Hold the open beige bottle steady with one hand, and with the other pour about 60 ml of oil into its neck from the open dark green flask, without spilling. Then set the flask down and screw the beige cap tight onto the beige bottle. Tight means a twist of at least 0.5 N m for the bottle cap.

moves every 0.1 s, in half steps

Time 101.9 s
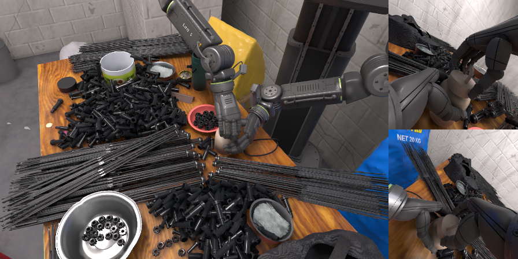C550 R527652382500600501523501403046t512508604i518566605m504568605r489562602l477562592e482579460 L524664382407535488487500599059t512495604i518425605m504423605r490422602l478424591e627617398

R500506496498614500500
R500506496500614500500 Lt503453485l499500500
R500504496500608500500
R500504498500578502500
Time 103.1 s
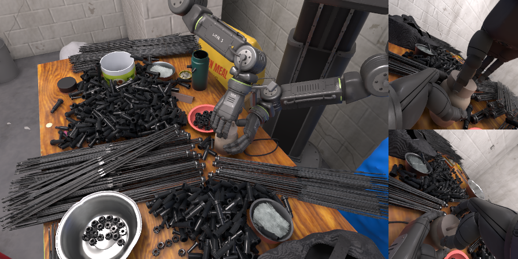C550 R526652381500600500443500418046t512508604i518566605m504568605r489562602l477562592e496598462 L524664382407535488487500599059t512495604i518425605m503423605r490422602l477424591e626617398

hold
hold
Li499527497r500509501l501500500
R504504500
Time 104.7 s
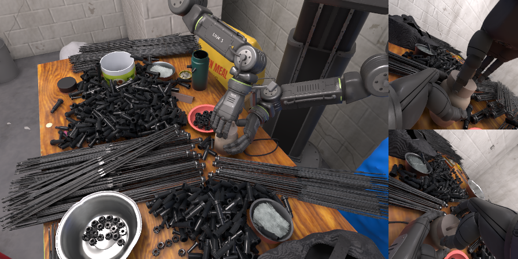C550 R526652381500600500443500418046t513508604i518566605m504568605r489562602l477562592e497598462 L524664382407535488487500599059t512495604i518424605m503423605r489422602l478424591e626617398

hold
hold
hold
hold
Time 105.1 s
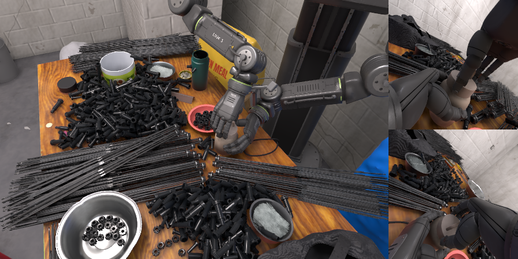C550 R526652381500600500443500418046t513508604i518566605m504568605r489562602l477562592e497598462 L524664382407535488487500599059t512495604i518424605m503423605r489422602l478424591e626617398

hold
hold
hold
hold
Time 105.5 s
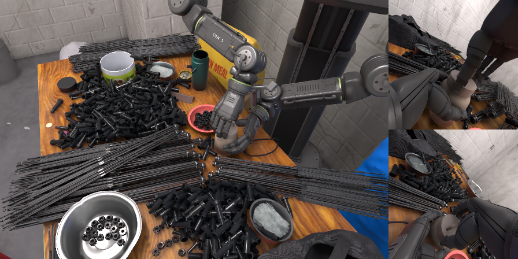C550 R526652381500600500443500418046t513508604i518566605m504568605r489562602l477562592e497598462 L524664382407535488487500599059t512495604i518424605m503423605r489422602l478424591e626617398

hold
hold
hold
hold
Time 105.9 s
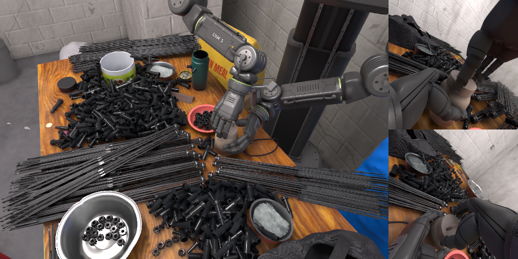C550 R526652381500600500443500418046t513508604i518566605m504568605r489562602l477562592e497598462 L524664382407535488487500599059t512495604i518424605m503423605r489422602l478424591e626617398

Lt504453486m500516499r501508500
hold
hold
hold
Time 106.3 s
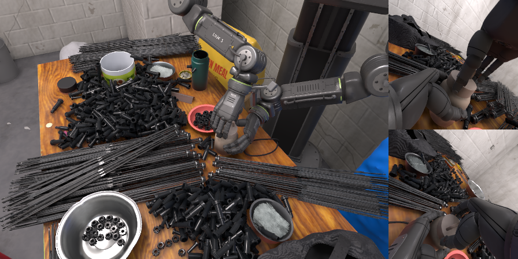C550 R526652381500600500443500418046t513508604i518566605m504568605r489562602l477562592e497598462 L524664382407535488487500599059t513495604i518424605m503422606r489422602l478424591e626617398

hold
hold
hold
Rt501526496i499486498m500492499r501496499
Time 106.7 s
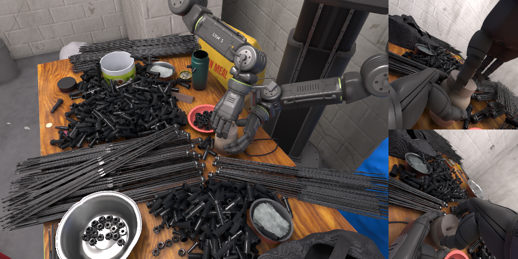C550 R526652381500600500443500418046t513508604i518566605m504568605r489562602l477562592e497598462 L524664382407535488487500599059t513495604i518424605m503423606r489422602l478424591e626617398

Rt500501500i500499500m500499500r500499500
Rt500499500i500501500m500501500r500501500l500501500
Rt500499500i500502500m500502500r500502500l500502500
Rt500499500i500502500m500502500r500503500l500503500 L500498500500500502500
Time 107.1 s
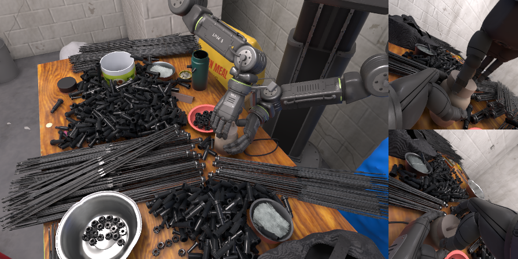C550 R526653381500600500443500418051t512505604i518569605m503570605r489563602l477563592e497598462 L524664382407535488487500599059t513495604i518424605m503423606r489422602l478424591e626617398

Rt501498500i500502500m500503500r500503500l500504500
Rt501493499i500508500m500508500r501511500l500511500
Ri500510500m500510500r501513500l500511500
Rt500497500i500507500m500506500r500510500
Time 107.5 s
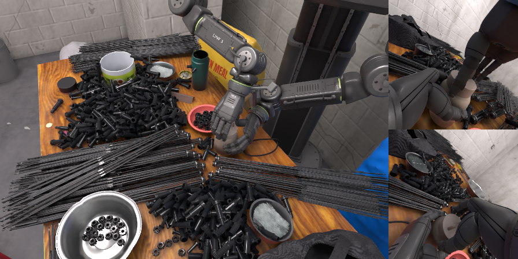C550 R526653381500600500443500418064t513500604i518576606m503577605r490573602l477574592e497598462 L524664382407535488487500599059t513495604i517424605m503423606r489422602l478424591e626617398

Rt500501501i500501500m500501500r500504500l500503499
R502494502500492500500m500497500l500502499 Lr501509500l499500500
R504488502500478500500t500502500 Lt503453485l499502501
R504486504500450500500
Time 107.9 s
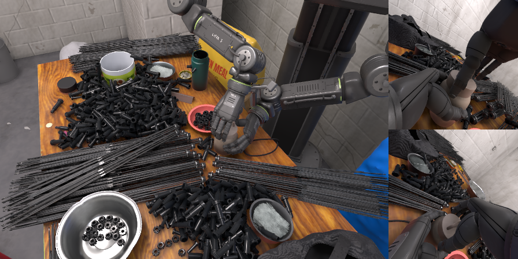C550 R527652381500600500447500415064t513501605i518577606m503577605r490577602l478575592e496597463 L524663382407534488488500599059t514495604i517424605m503423606r489423602l477425592e626617398

R504490504500420500500
R504494506500396500500 Ll501500500
R502498506500384498500
R502498506500380498500
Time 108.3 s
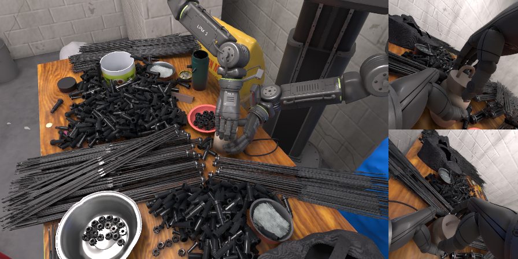C550 R527652382499600501498501400063t513502604i518577606m503577605r490577602l478575592e486585463 L524663382407534488487500599059t514495604i517424605m503423606r489423602l477425592e626617398

R500496506500380498500
R498496504500382498500
R496496502500388498500e466436431
R494496500498390498500
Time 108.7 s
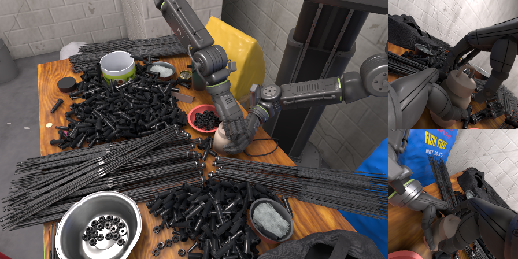C550 R527652383499600501563502423063t513502604i518577606m503577605r490577602l478575592e478572455 L524663382407534488487500599059t514495604i518424605m503423606r489423602l477425592e626617398

R494494498498388498500 Lt500453485l501500500
R498494500500382496500
R502494500500378496500
R502494500502378496500
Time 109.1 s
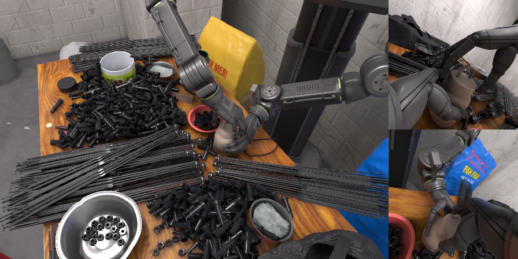C550 R526652383499600500598501479063t513501604i518577606m503577605r490577602l478575592e477571444 L524663382407534488487500599059t514495604i518424605m503423606r489423602l478425592e626617398

R502496500502378498500e523514409
R500498498502388498500
R500504498502414500500
R500508500502444500500
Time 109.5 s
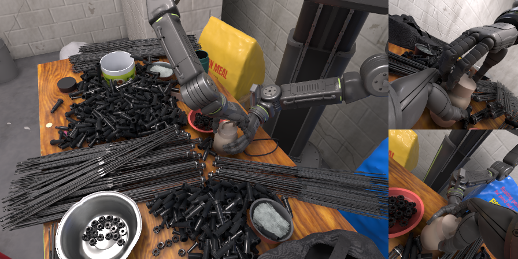C550 R525652383500600500590500543063t513501604i518577606m503577605r490577602l478575592e481574430 L524663382407534488487500599059t514495604i518425605m503423606r489423602l478425592e626617398

hold
hold
hold
hold
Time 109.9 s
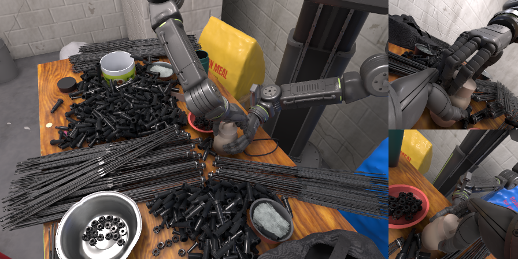C550 R525653383500600500585500553063t513501604i518577606m503577605r490577602l478575592e482574427 L524663382407534488487500599059t514495604i518425605m503423606r489423602l478425592e626617398

hold
hold
Rt500505500i500498500m500497500r500497500l499497500
Rt500506500i500496500m500495500r500495500l499496500
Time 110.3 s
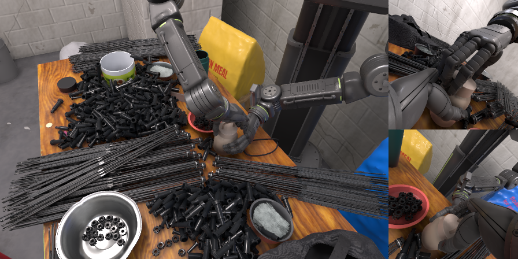C550 R525653383500600500585500553061t513502604i518577606m503576605r490577602l478574592e482574427 L524663382407534488487500599059t514495604i518425605m503423606r489423602l478425592e626617398

Rt500506500m500495500l499497500 Lt499453485m501516498r502509500
Rt500506500i500496500m500495500r500495500l499500499
Rt499506500i500496500m500495500r500495500l499502498
Rt499500500i500496500m500498500r500495500
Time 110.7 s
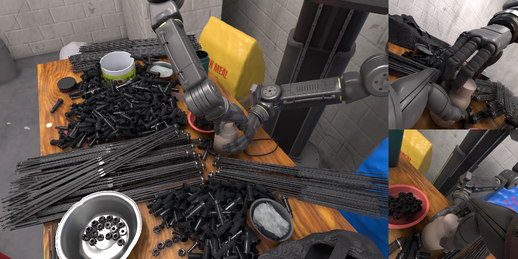C550 R525653383500600500585500553051t513508604i518572606m503571606r490570602l477569593e482574427 L524663382407534488487500599059t513495604i518425605m504423606r490423602l478425591e626617398

Ri500496500m500500499r500495500l499506498
Ri500495500r500495500
Rt500502500i499500500m500499500r500498500l500502500
Rt501522498i499491499m500494500l501498501
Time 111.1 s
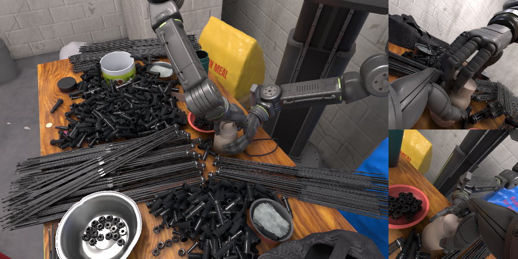C550 R525653383500600500585500553051t513506604i518569606m503571605r490565602l476575591e482574427 L524663382407534488487500599059t513495604i518425605m504423606r490423602l478425591e626617398

Rt503539491i499482497m500489499l501497501
Rt504547483i499475494m500486497r500499500l500497501
R504500500500506500500r500492499l500499500
R506500502500536500500t504545482i499473493m501483496
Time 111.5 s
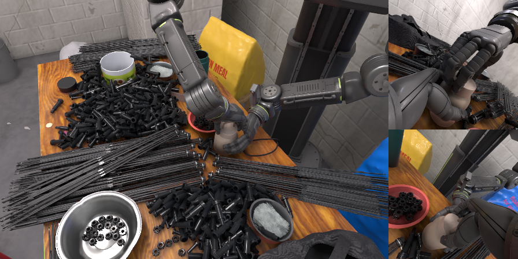C550 R525653383500600500585500552046t514511605i517569605m503571605r489566602l477571593e482574428 L524663382407534488487500599059t513495604i518425605m504423606r490422602l478425591e626617398

R508500502500570500500t503545482e481490549
R508500504500594500500r501492498e476486565
R508500502500602500500t501546481l500499500e476482571
R508500500498604498500e480482571 L502500500
